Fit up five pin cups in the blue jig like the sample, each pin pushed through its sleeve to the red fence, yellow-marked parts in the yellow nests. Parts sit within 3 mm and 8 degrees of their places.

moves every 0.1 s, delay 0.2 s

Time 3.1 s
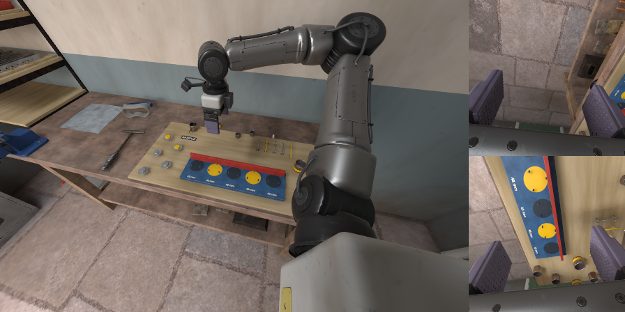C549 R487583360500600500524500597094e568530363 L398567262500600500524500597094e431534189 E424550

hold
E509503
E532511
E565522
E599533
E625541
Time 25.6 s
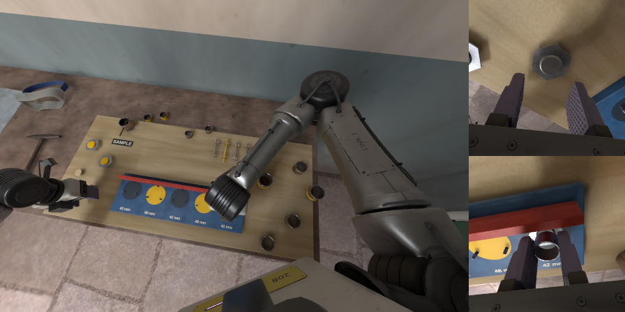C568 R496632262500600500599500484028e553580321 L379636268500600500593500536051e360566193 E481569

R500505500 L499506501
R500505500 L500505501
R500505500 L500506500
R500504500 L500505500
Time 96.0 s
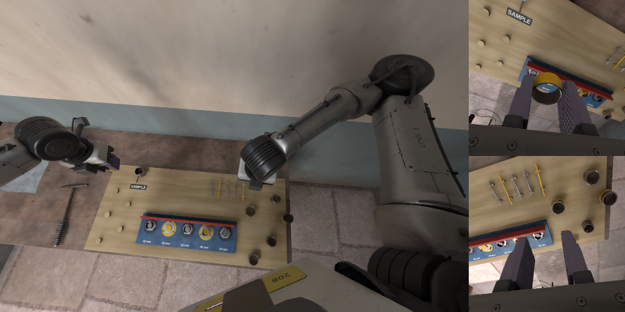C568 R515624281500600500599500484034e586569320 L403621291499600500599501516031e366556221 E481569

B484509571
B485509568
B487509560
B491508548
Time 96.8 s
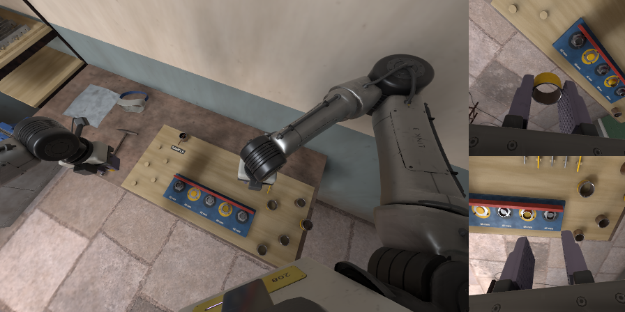C568 R515624281500600500599500484034e586569320 L403621291500600500599500516031e366556221 E481569

hold
hold
hold
hold
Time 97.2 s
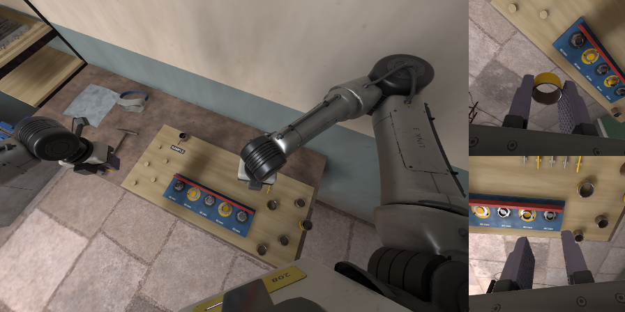C568 R515624281500600500599500484034e586569320 L403621291499600500599501516031e366556221 E481569

R502510500500502500517 L506508499500502500500
R503523499500504500500 L514518497500505500500
R506540498500506500500 L525531494500508500500
R508552498500508500500 L532540493500510500500
R510561498500510500500e509539491 L537548491500512500500e508519525
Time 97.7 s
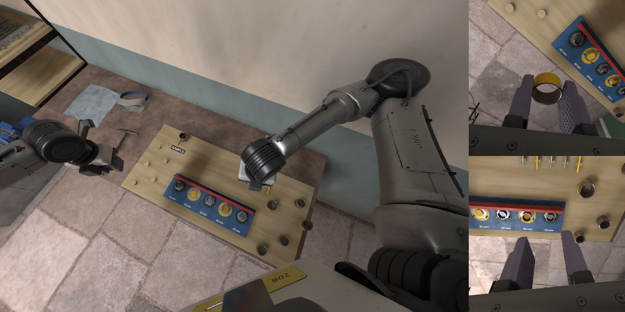C568 R515630281500600500598500480034e587576319 L407626290499600500599501512031e367559224 E481569

R509565498500511500500e509540489 L540552491500513499500e512522528
R509567498500511500500e508541486 L541553491500514499500e515526530
R511567498501512500500e509540484 L542553491500514500500e518530531
R516566497501512500500e513536482 L542553490501514500500e521533531
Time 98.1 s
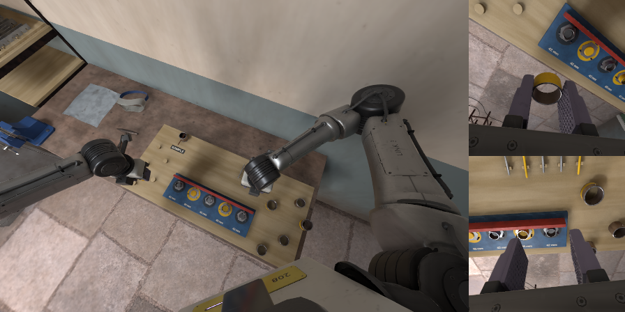C568 R519656280500600500594499466051e591593315 L422646287500600500600500494031e372568235 E481569

R524562496500511500500e519531480 L542553491501514499500e524535529
R538551493500511500500e532521477 L540553491500513499500e527537527
R552537490500511501500e545509475 L538552492500513500500e528537524
R562520489501511501500e556496472 L529547493500511500500e525533518
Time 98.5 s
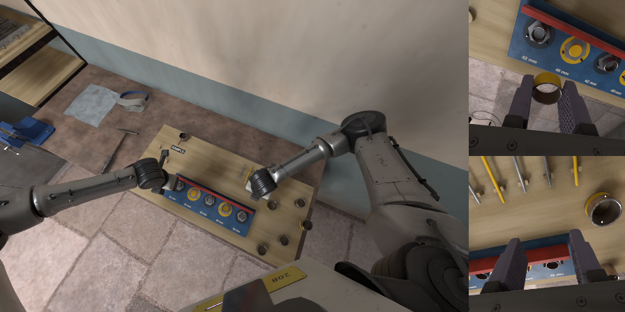C568 R527683279501600500587499451051e599606307 L440669283500600500597500474031e382583248 E481569

R566507488500511500500 L518541496500509500500
R565501487500511500500e564482460 L507530499500506500500
R563500488500511500500 L503521499
R556500489500510500500 L501510500
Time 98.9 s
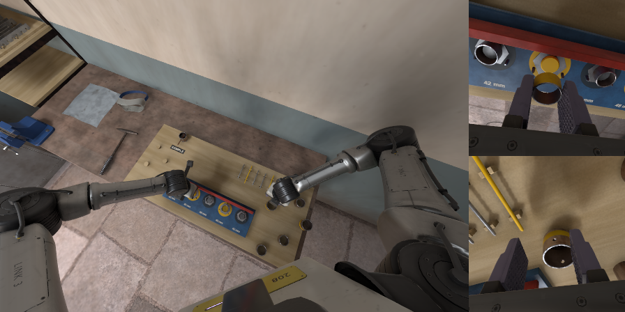C568 R553691274500600500578500438051e623602293 L450688280500600500592500460031e390595253 E481569

R545500492500508500500 L500503500
R530503495
R517507497500502500500
R507506499
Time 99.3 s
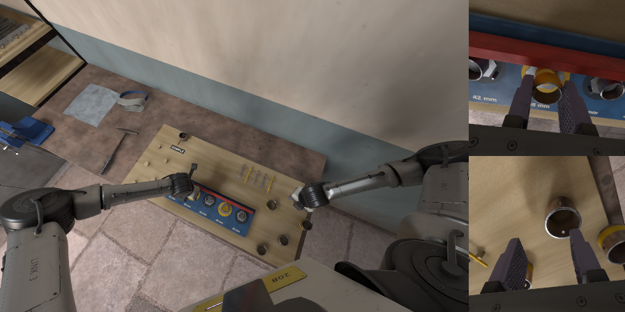C568 R575691270500600500569500428051e638593280 L451692280500600500591500459031e391596253 E481569

hold
hold
hold
hold
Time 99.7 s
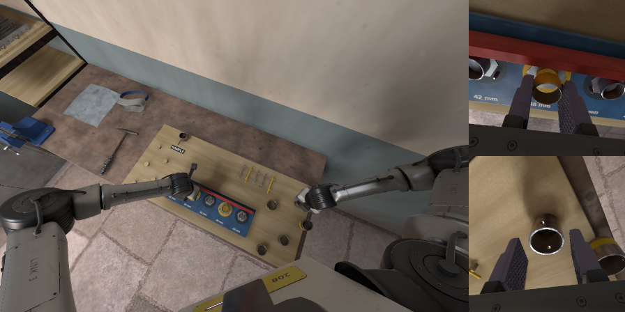C568 R578693270500600500569500427051e639593279 L451692280500600500591500459031e391596253 E481569

R499502500 L500502500
R499505500 L500504500500501500500
R500506500500499500500 L500505500
R500506500 L500505500
R500506500 L500505500
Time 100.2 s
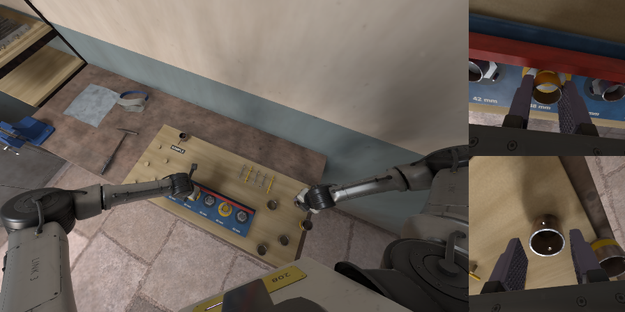C568 R577694270500600500569500428051e638594280 L451693280500600500591500458031e392597253 E481569

R499506500 L500505500
R500506500 L500505500
R500506500 L500505500
R501506500 L500504500
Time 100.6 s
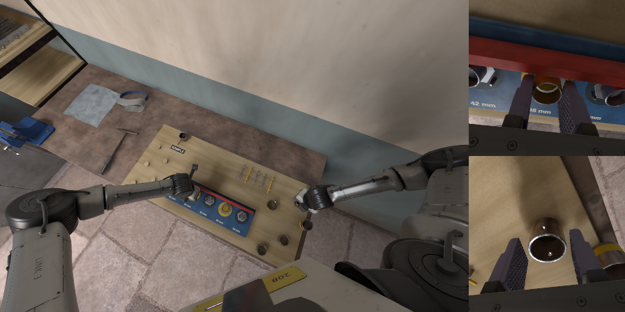C568 R577697270500600500569500428051e637596280 L451695280500600500591500458031e392599253 E481569

R500504500500499500500
L500501500
hold
hold
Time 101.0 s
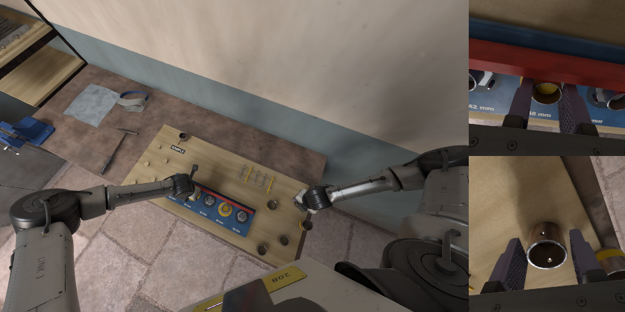C568 R577698270500600500570500429051e637597281 L451696280500600500591500458031e393599253 E481569

L500500500
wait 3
L500500500500500500510
L500500500500500500507
hold
hold
L500497500
L500488500
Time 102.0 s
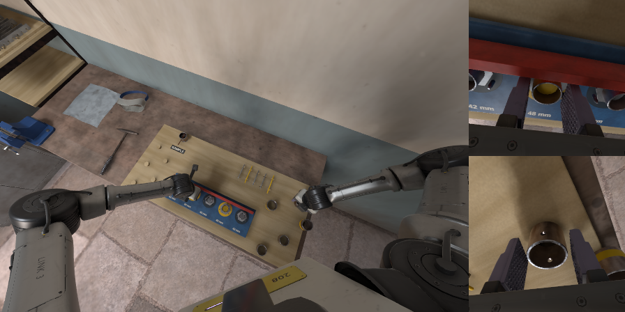C568 R577698270500600500570500429051e637597281 L451696280500600500591500458038e393599253 E481569

L505480501
L520475503
L539478505
L555487507e534504527
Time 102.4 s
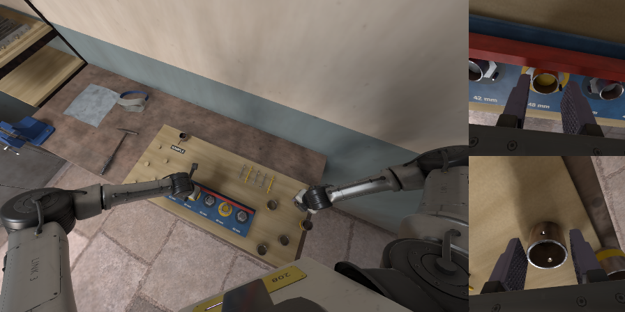C568 R577698269500600500570500429051e637597281 L454689281500600500591500458038e393596254 E481569

L563496507e545511530
L567500508e551515528
L567501508e553516524
L566502508e556515520
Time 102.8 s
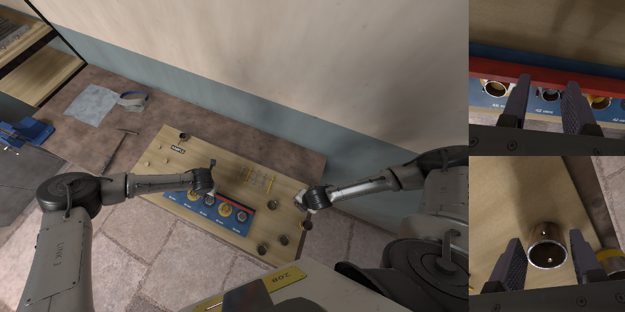C568 R577698270500600500570500429051e637597281 L479686284500600500591500458038e409600266 E481569

L565505508e557514516
L563508507
L559511507
L549514505
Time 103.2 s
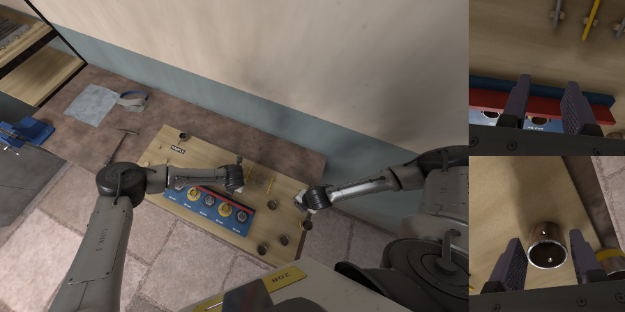C568 R577698270500600500570500428051e637597281 L506688287500600500591500458038e434606273 E481569

L535516504
L519517502
L506514502
L500508500
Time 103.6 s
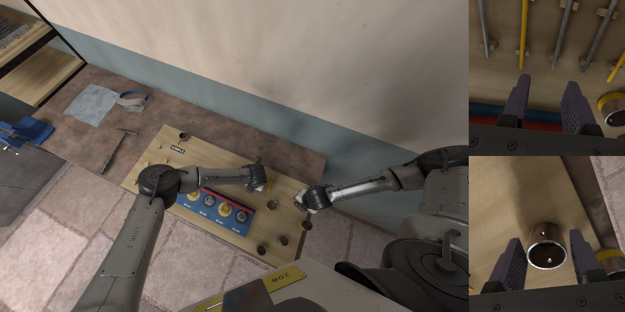C568 R577698270500600500570500429051e637597281 L522694289500600499591500458038e450613272 E481569

hold
L500500500
hold
L500500500501500500480
hold
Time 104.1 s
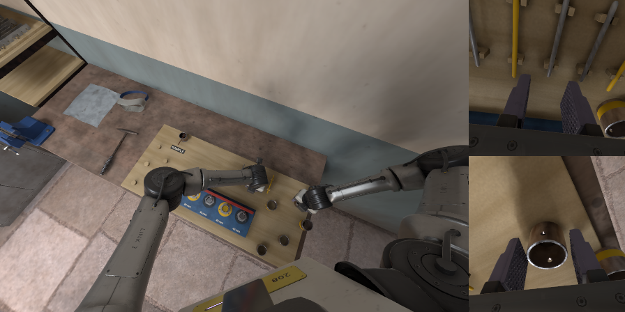C568 R577698270500600500570500429051e637597281 L522696289500600500591500458038e451614271 E481569

hold
hold
hold
hold
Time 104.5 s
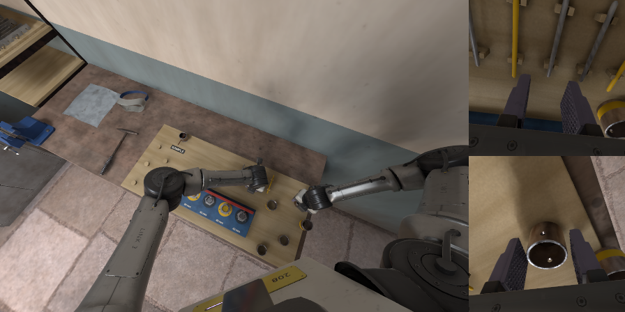C568 R577698270500600500570500429051e637597281 L522696289500600501591500458031e451614271 E481569

hold
hold
L500502500
L500507499e503501499
L500512499e504504498
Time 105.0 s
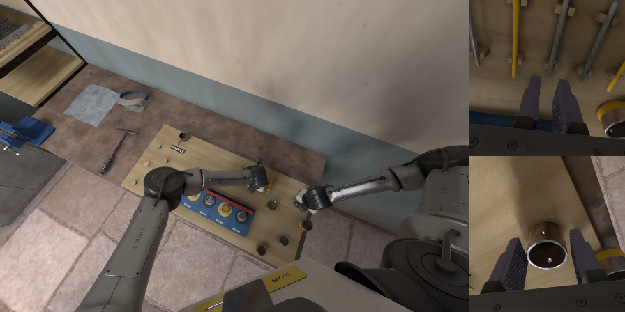C568 R577698270500600500570500429051e637597281 L522696289500600501591500458018e451614271 E481569

L500512499e504505497
L500509500
L501504500500500499500
hold
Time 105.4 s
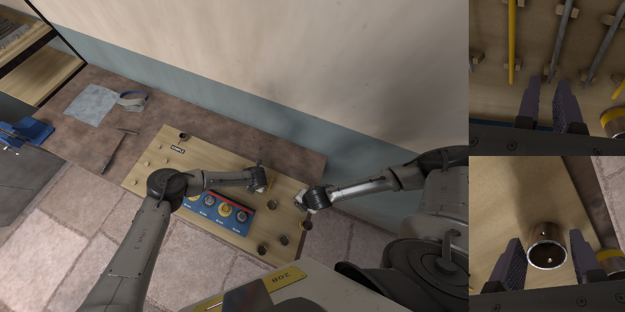C568 R577698269500600500570500429051e637597281 L522700289500600500591500458018e452616270 E481569

hold
R500500500500500500460 L500500500500499500482
R500500500500500500460
R500500500500500500460
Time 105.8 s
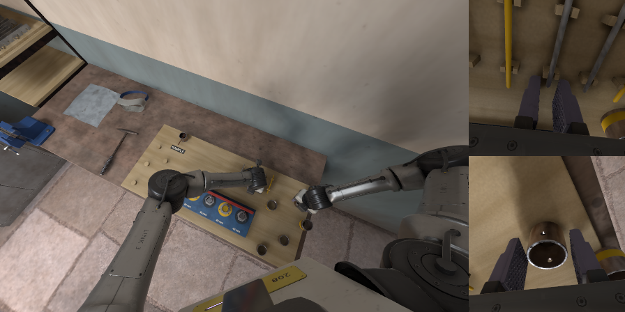C568 R577698270500600500570500429051e637597281 L522701289501600500591500459018e452616270 E481569

hold
R500500500500500500490
R500500500500500500490
R500500500500500500490
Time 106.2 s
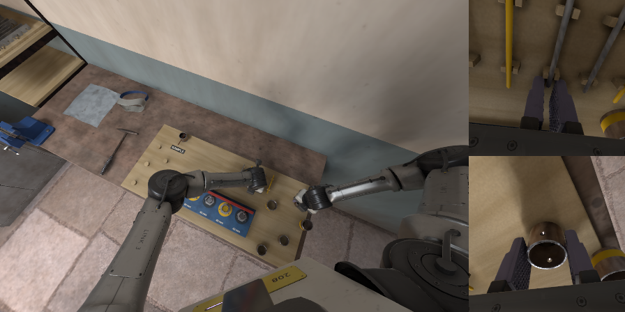C568 R577698270500600500570500429042e637597281 L522701289501600500591500459004e452616270 E481569

hold
R500499500
R500493500 L500493500
R499483500 L499484500
R492473502 L491474497
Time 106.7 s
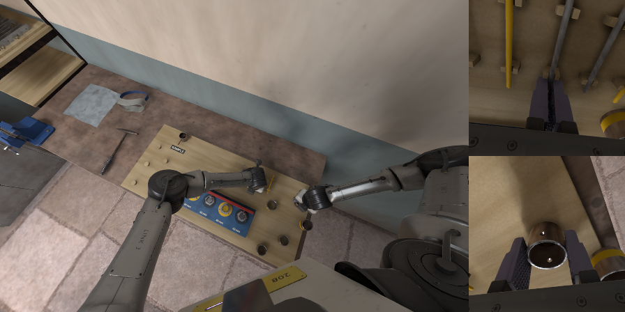C568 R577697269500600500570500429042e637596280 L522700289501600500591500459004e452616270 E481569

R481466504500498500500 L479469493
R462472506500497500500 L462472486e456479506
R446484507500496500500e466521531 L449480481e447481500
R436493509500495500500e452529538 L441489477e443485492
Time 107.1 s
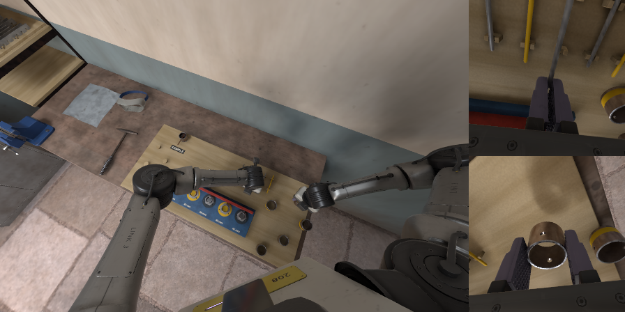C568 R570685271500600500571500430042e637594282 L514689286501600501591500459004e440609273 E481569

R434495509500495500500e446529536 L439495476e443488486
R436496509500496500500e443526532 L440499476
R436496509500496500500e441522529 L441500476
R436495509500495500500e439519525 L440500477
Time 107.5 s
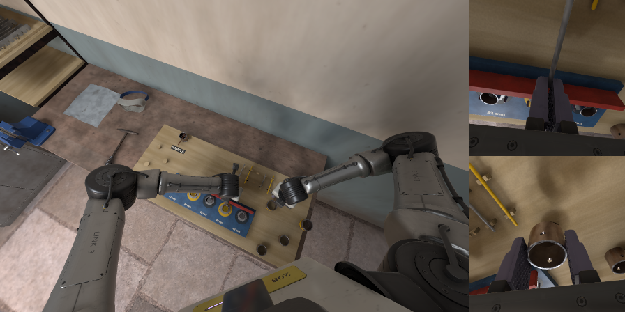C568 R543683274500600500576500435042e615606297 L489686276501600501591500459004e416603268 E481569

R436495509500495500500e438515521 L440500476
R436496509500496500500e438512517 L441500476
R436496510500496501500e438509513 L441501476e452488460
R436498509500495501500e439507509 L441501477e452493450
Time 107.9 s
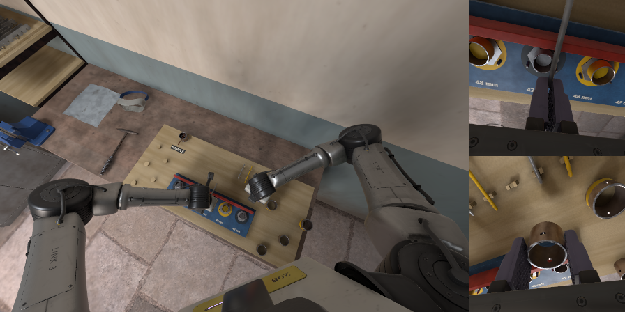C568 R516681278501600500580500440042e589612306 L464685266501600501591500459004e394598255 E481569

R436499509500495500500e439505505 L441500477e455493444
R436500509500496500500e440503501 L440500476e459492439
R436499510501496501500e441502497 L440500477e465487441
R436499509501495501500e442500493 L443501477e471487440
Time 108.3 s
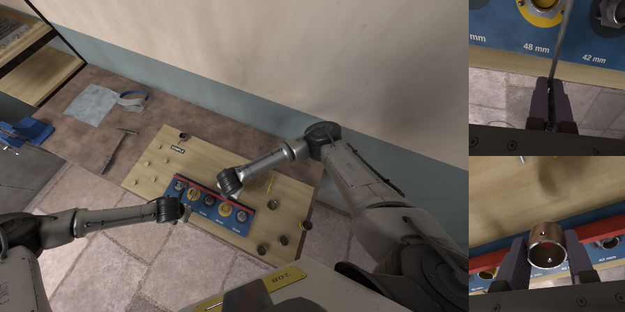C568 R489681282501600500584499445042e564615309 L440685256501600500591500459004e375594233 E481569

R436499509500495500500e442498490 L444501478e477487443
R436500510500496500500e442497486 L453508481
R436500510500496501500e442496482 L466517487500500501500
R438500510501496501500e443494478 L482520493
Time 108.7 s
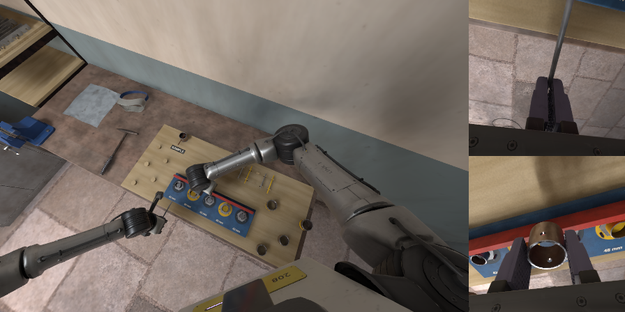C568 R462681286501600500587499451042e539614305 L417687247501600500591500459004e365588210 E481569

R441500509501496500500e443494473 L492518497
R450506507500496501500e451497471 L497511499
R462515506500496501500 L499505500
R479520504
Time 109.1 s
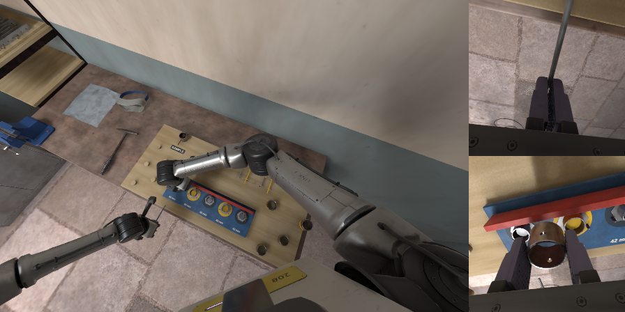C568 R438681289500600500590499456042e516612294 L411694245500600500591500459004e366590209 E481569

R491518502
R498512502
hold
hold
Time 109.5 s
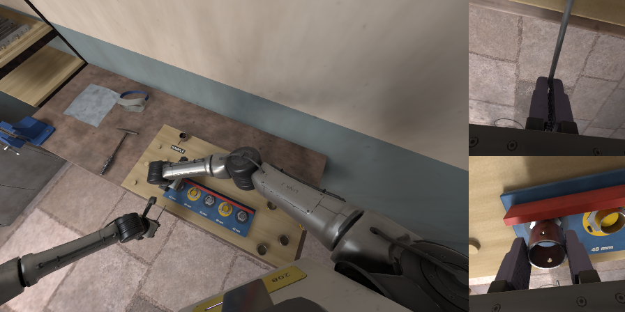C568 R432688290500600500591500458042e508614286 L412694245500600500591500459004e366591209 E481569

R501500500
hold
R500502500
R500504501
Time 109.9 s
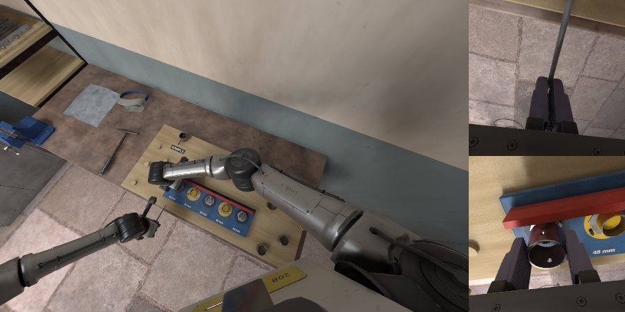C568 R432689290500600500591500458042e509614286 L412694245500600500591500459004e366591209 E481569

R499505500
R500506500
R500506500
R500506500
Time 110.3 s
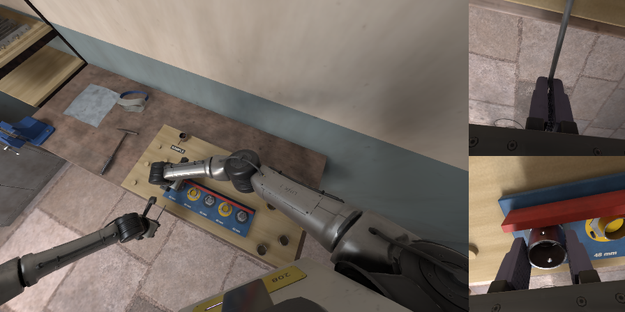C568 R432691290500600500591500458042e508615284 L412694245500600500591500459004e366591209 E481569

R500507501
R501498501
hold
hold
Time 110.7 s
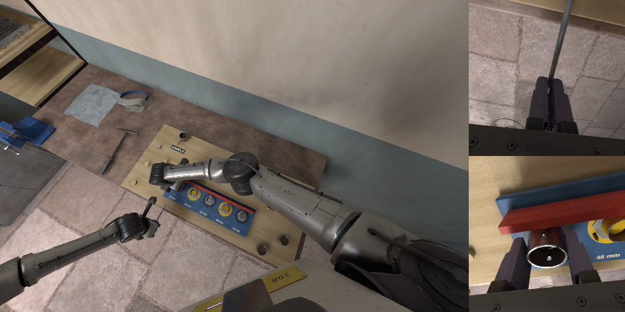C568 R432692290500600500591500458042e508615284 L411694245500600500591500459004e366591209 E481569

hold
R500500501
R500500501
R500498501
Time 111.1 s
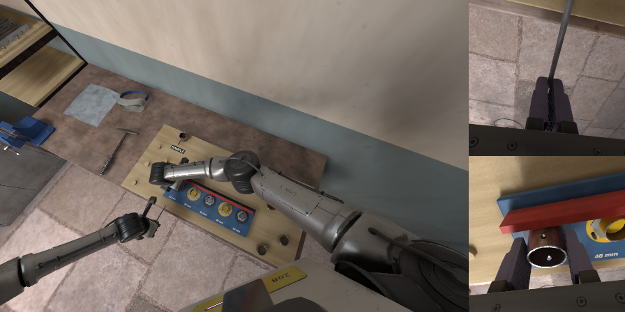C568 R432691290500600500591500458042e508615284 L412694245500600500591500459004e366591209 E481569

R500493501501500499500
R500491501
hold
hold
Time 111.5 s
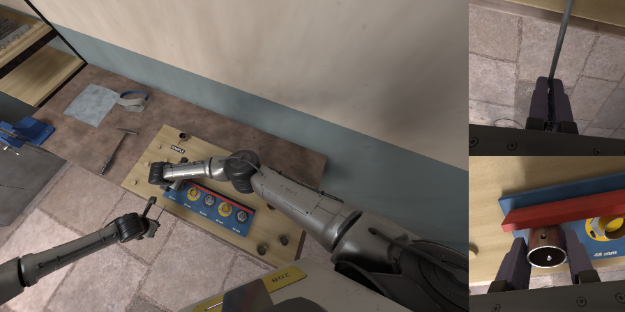C568 R431689290500600501591500458042e508614285 L412694245500600500591500459004e366591209 E481569

hold
R499500500495499502500
R499499500489499505500
R500499500486499506500
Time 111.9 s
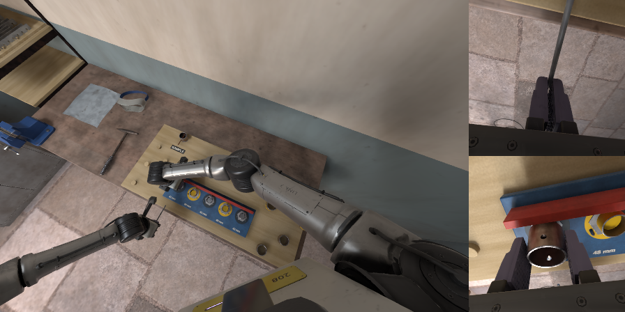C568 R431689290500600498591500459042e508614285 L411694245500600500591500459004e366591209 E481569

R501499500487498506500
R499499499492499504500
hold
hold
